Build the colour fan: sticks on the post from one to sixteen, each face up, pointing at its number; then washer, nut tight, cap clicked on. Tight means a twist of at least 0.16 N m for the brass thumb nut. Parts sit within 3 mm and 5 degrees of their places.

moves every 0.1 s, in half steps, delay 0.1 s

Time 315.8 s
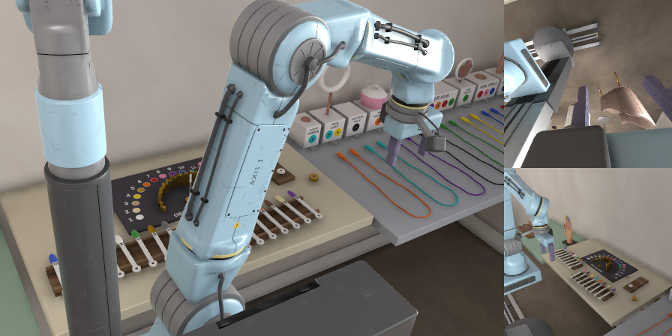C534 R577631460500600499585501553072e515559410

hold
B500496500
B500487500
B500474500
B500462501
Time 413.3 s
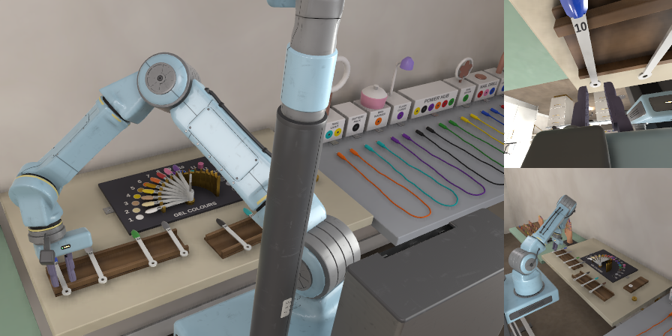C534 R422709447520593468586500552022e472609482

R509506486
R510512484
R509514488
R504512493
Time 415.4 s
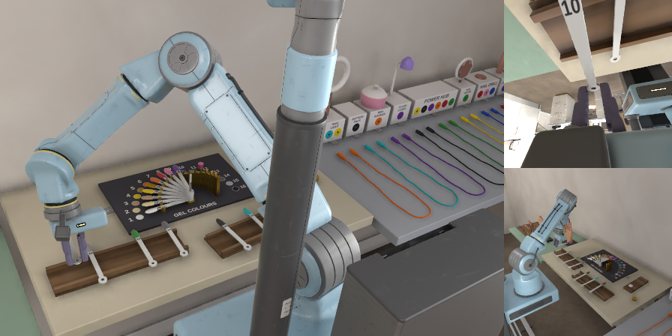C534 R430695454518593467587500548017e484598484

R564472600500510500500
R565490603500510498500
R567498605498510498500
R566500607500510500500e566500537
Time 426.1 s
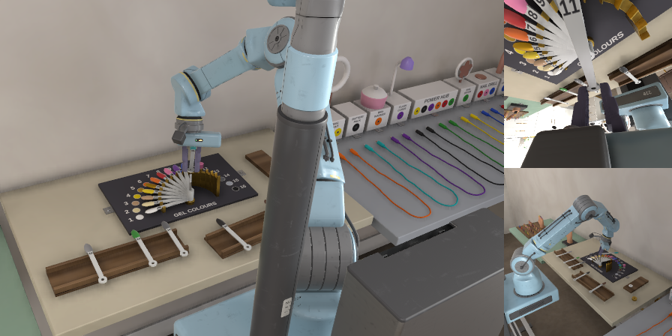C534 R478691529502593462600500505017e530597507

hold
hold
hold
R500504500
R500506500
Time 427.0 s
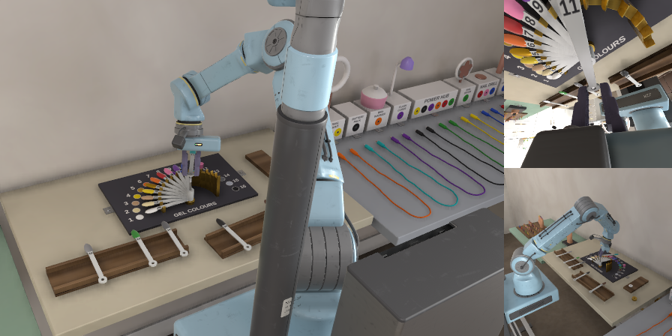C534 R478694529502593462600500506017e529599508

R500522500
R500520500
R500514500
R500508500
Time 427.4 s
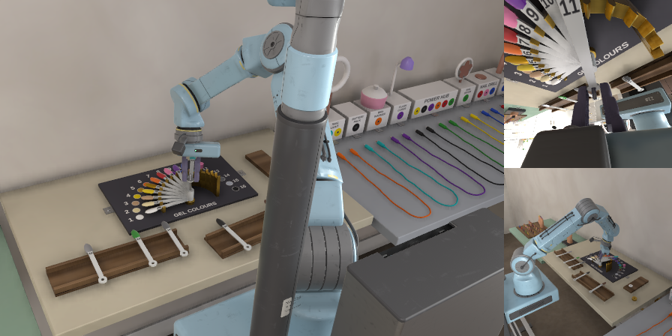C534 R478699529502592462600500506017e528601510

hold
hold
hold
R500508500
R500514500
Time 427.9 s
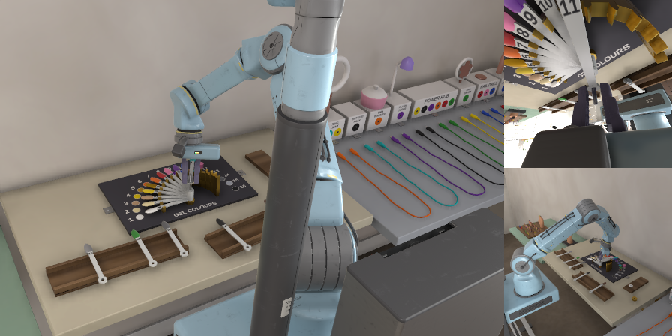C534 R478700529502593462600500506017e528602510

R500518500
R500520500
R500518500
R500512502
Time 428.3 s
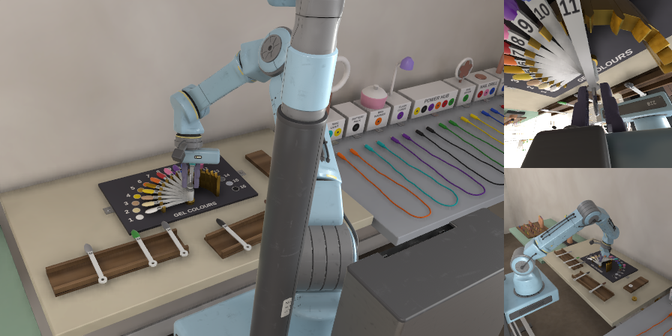C534 R478703529502592462600500506017e528604511

hold
R500502500
hold
hold
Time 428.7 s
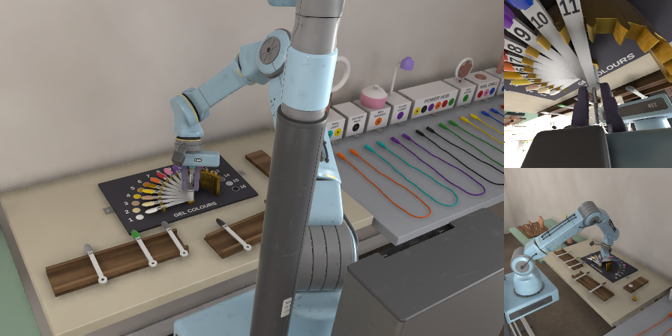C534 R478705529502593462600500506017e527605512

hold
R500500500500500500510
R500500500500500500505
hold
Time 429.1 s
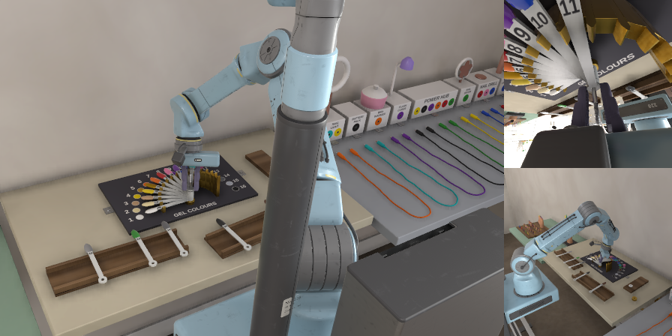C534 R478705529502593462600500506017e527605512

hold
R500498500
R498496500
R498490500
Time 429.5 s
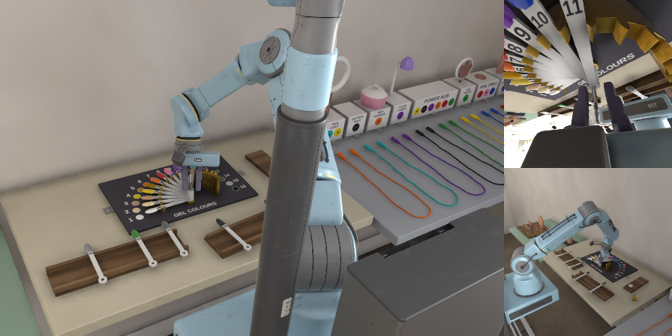C534 R478705529502593462600500506022e527605512

R498480500
R500462500
R500440500e513470480
R493436478500496500500e510460474
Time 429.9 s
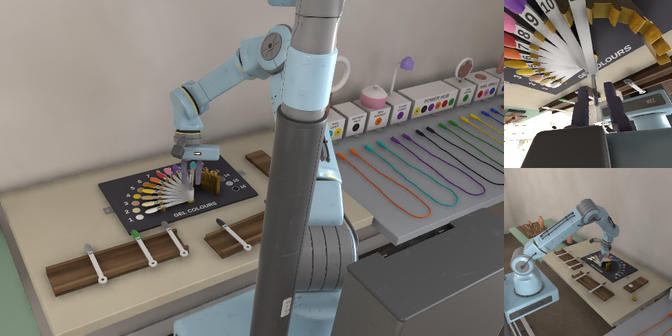C534 R477698529502593462600500506022e528602510

R483450439500488500500e498454465
R471472408500482500500e483458464
R467492392500476500500e472468467
R465510388500472500500e463480473
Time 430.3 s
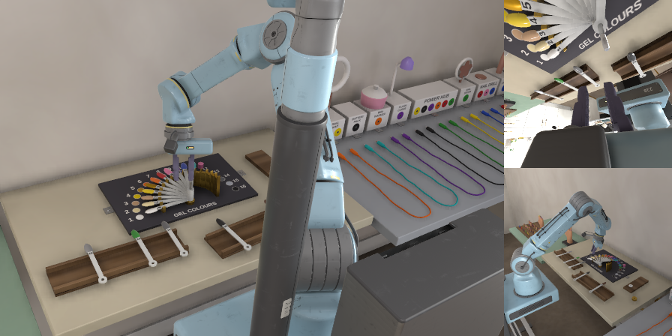C534 R473689515506593463599500516022e527593503

R467524390500472500500e457492482
R468534395500472500500e450502487
R469542399500472500500
R473544410500474500500
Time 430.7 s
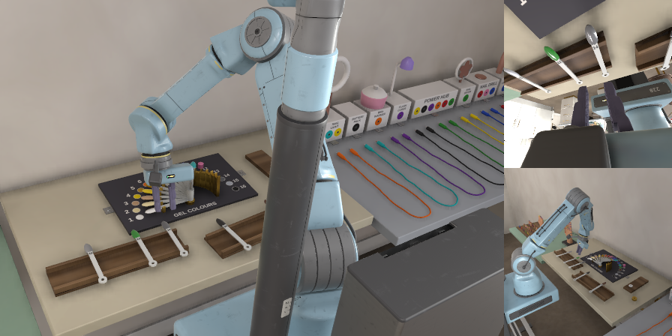C534 R465695491514593465593500537022e518590499

R477542421500478500500
R483538437500484500500
R492536451500490500500
R499530469500494500500
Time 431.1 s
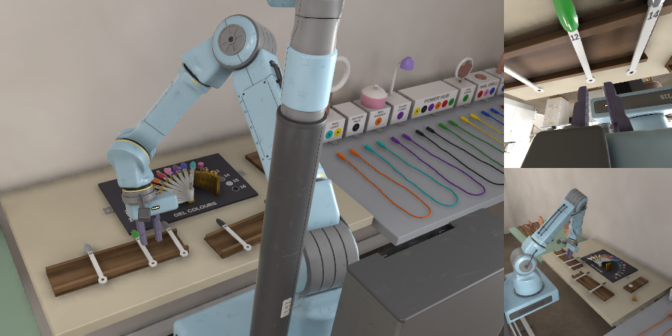C534 R461704475519593468586500550022e505594496

R502522484
R502512492
R502504498
hold
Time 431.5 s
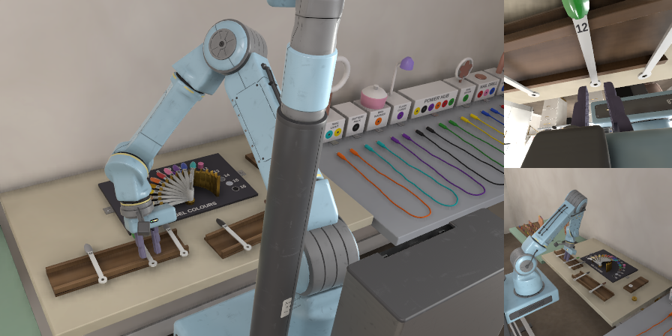C534 R461708471520593468586500552022e501596496

hold
R500500500
R503502497
R506506489
R510510484
R510512484500502500500
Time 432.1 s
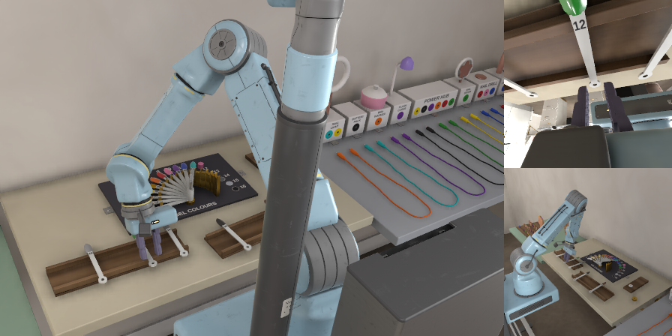C534 R462709470519593468586500552022e501596496

R507512487
R503512495
R500510498
hold
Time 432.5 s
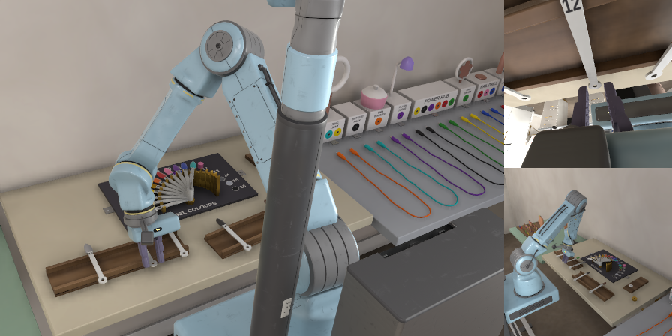C534 R464711468519593468586500551022e500597496

hold
R500500502500500500478
hold
R500500500
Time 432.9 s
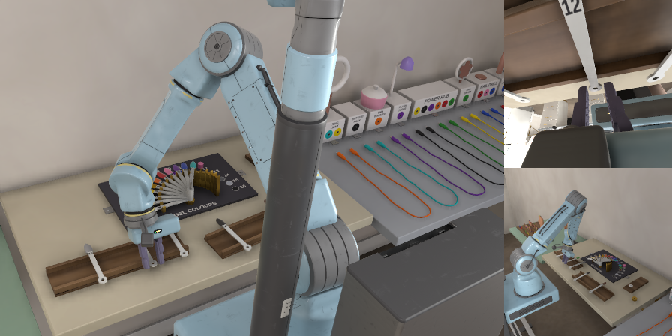C534 R463712468519593468586500551021e499598496

hold
hold
hold
R500488500e511496505
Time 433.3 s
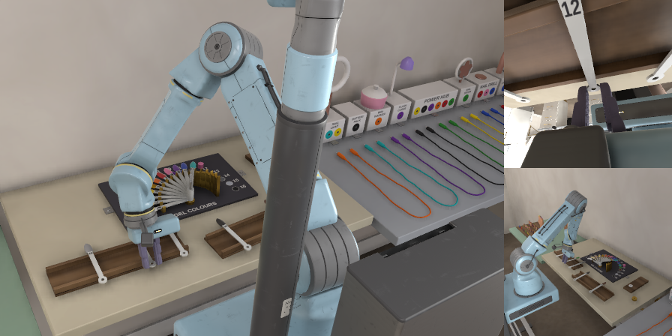C534 R463712468519593468586500551017e499598496

R502474502e520488500
R505456515500504502500e536472496
R507440532500512500500
R513426560498524500500
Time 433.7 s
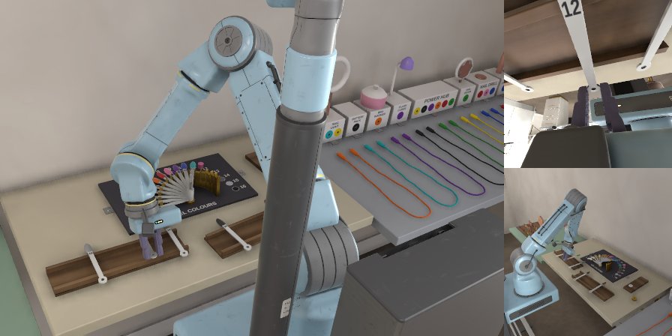C534 R464705470518593468587500549017e504594496

R518422584498532500500
R523436601500536500500
R524456612500538500500
R526478623498540500500e556510525
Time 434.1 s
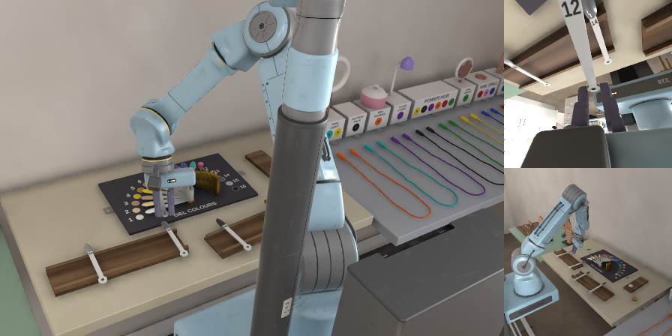C534 R468690489510593464597500526017e519586495

R528492625500538500500e548524535
R527500621500536500500e537528535
R524502612500534500500
R520504593500528500500
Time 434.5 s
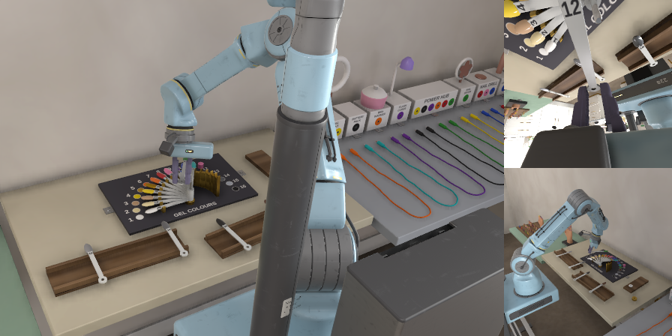C534 R474688515499592462600500498017e530590501

R517504571502520500500
R510508545502510500500
R505510524500504500500
R500514508
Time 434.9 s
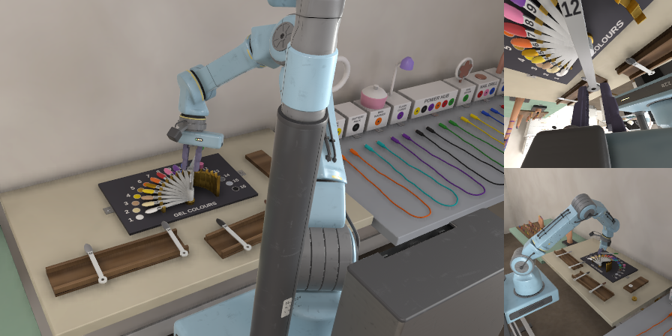C534 R477689529494593463599500485017e532594505

R500516502
R500512500
R500506500
hold
